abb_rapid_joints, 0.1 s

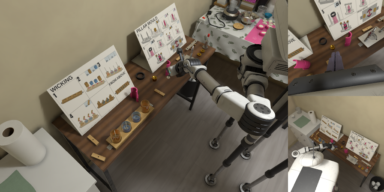R joints -90 106 88 144 91 35 -18, 627 -25 163, 50 -48 -72, -68 -73 0, 1. Torso joints 630. Base. Camera 528 782 961, 18 -58 -79, -96 -30 0
MoveAbsJ [-89.8,106.3,88.2,144.2,91.1,35.0,-17.6], vmax, fine, tool0;
g_MoveTo 1.2;
Set_torso [629.9];
Set_base [0.0,0.0,0.0];

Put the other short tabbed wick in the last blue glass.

MoveAbsJ [-93.4,106.3,87.6,142.1,94.1,36.5,-22.8], vmax, fine, tool0;
g_MoveTo 0.4;
Set_base [0.1,0.0,0.0];
